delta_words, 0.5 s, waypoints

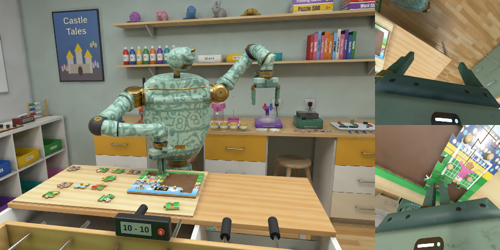R -139 517 1319, 1 100 0, -85 0 -52, 11. L 386 196 1409, 0 100 0, 99 0 15, 110. Base. Camera 555, -1 21 98, 100 2 0

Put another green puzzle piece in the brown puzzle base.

R down 5 tipaway 0 open 23 L right 0 B500500500
